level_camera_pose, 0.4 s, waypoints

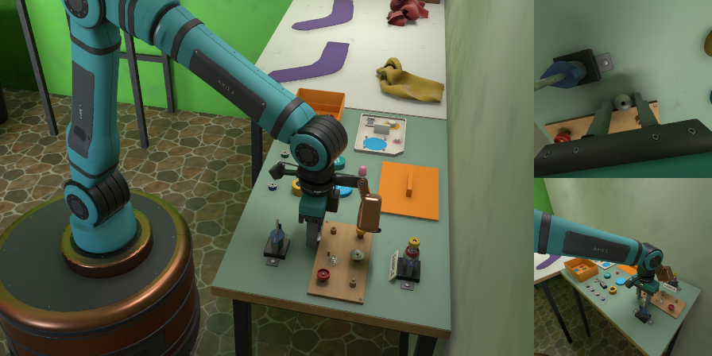R 97 789 867, 1 100 1, 24 -1 97, 39. Camera 804, 0 60 80, 100 0 0
R524697467501600501524499597039

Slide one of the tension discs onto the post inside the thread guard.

R525698467501600500524499597026
